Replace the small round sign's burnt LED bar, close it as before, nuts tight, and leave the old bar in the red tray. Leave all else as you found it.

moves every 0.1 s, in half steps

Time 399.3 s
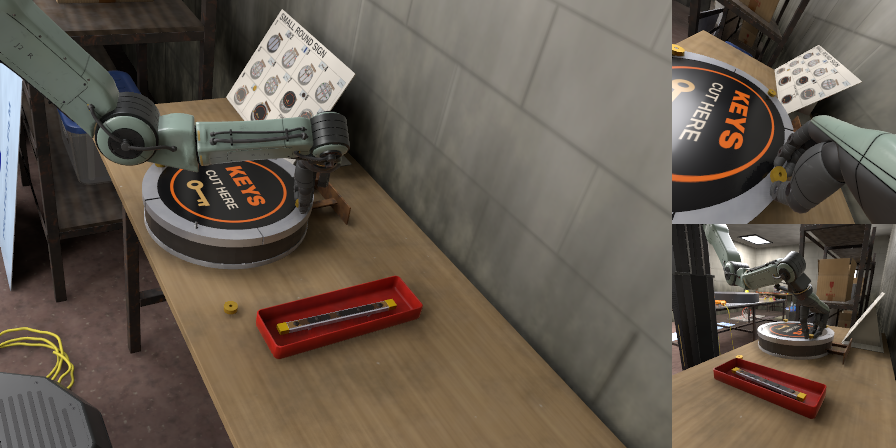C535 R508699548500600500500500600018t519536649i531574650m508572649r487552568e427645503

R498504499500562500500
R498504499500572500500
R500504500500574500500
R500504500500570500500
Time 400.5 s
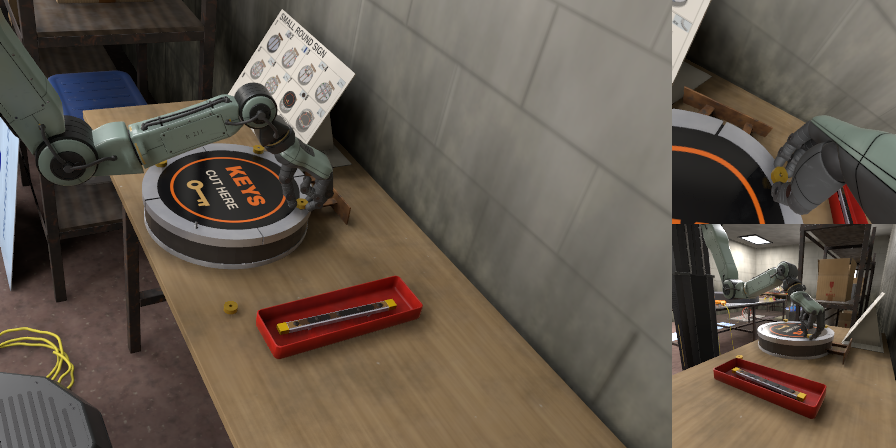C535 R508699547500600500598500520017t517536648i531573649m507571649r487552567e401661508

hold
R500500500
hold
hold
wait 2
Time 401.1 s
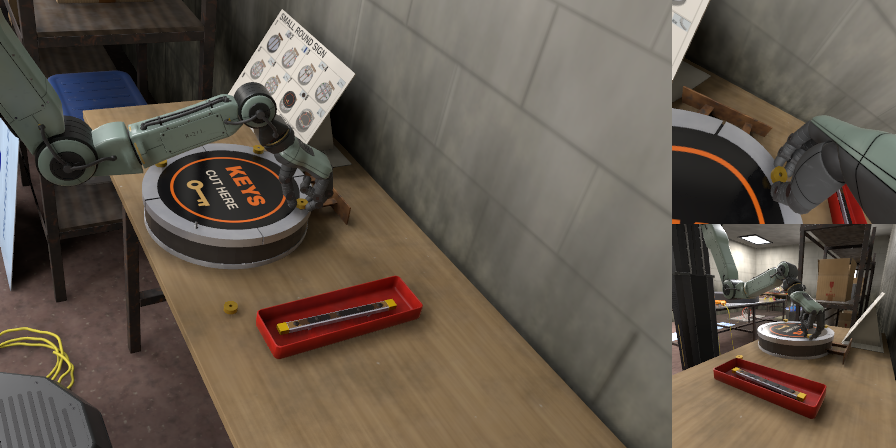C535 R508699547500600500598500520017t518536648i531573650m508571650r487552567e400661508

R500500500
hold
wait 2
Rt503508498i499496499m500497499
R501502503t500501500i500499500m500499500
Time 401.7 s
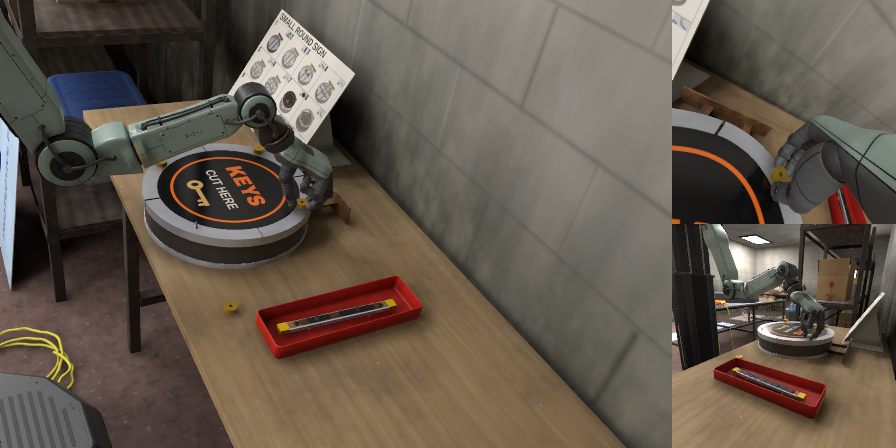C535 R508699547500600500598500520017t519536648i531574650m508571650r487552567e400661508

R501504503t500499500i500501500m500501500
hold
Rt500500499i500501500m500502500
Rt500499500i500501500
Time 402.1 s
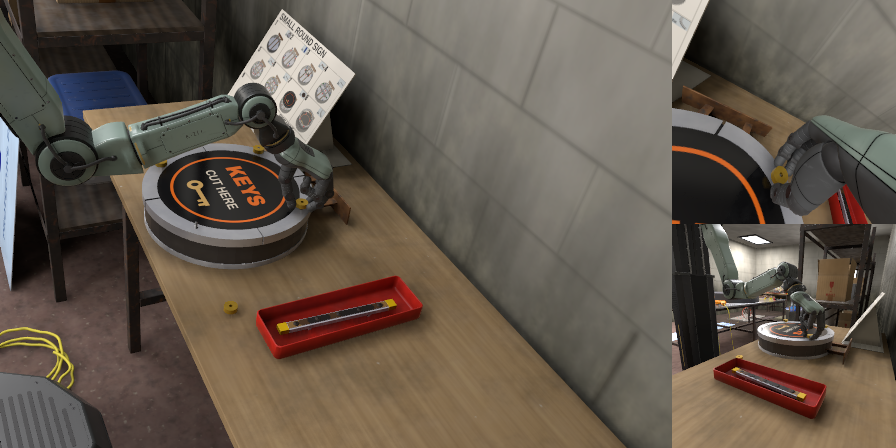C535 R508699547500600500598500520021t518534648i531575650m508573650r487552567e401661508

Rt500496500i500504500m500504500
Rt501494500i500506500m500510499r500498505
Ri500506500m500510499r500498506
Rt501499500m500505500r500499506
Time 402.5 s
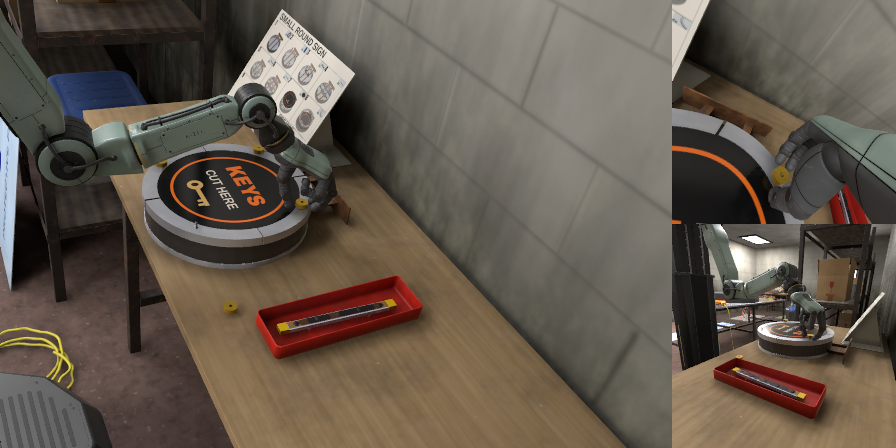C535 R508699548500600500598500520035t519528648i531581650m508583649r487550572e400661508

Rt501502500r500499507
Rm500499500r500499506
R504500508i499500500m500499500
R517502526r500499502
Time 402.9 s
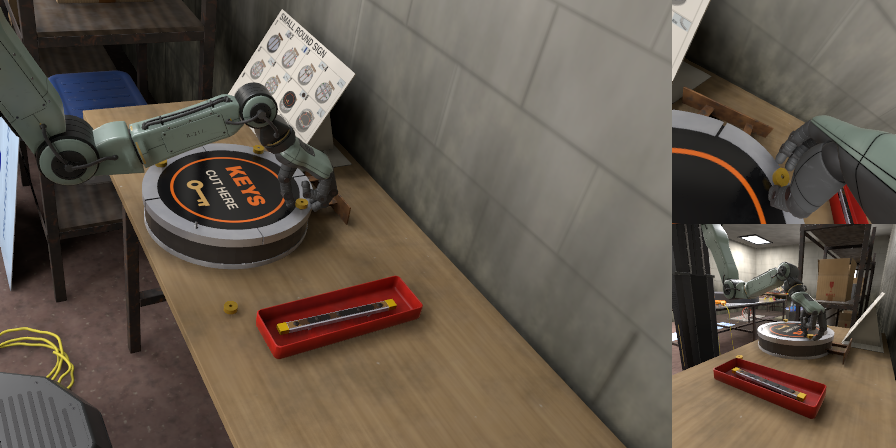C535 R508699548500600500598500520033t519530648i531582650m508583650r487549579e401661508

R530502537
R542502531r500500501
R546500514t500505500
R543500486t498506500
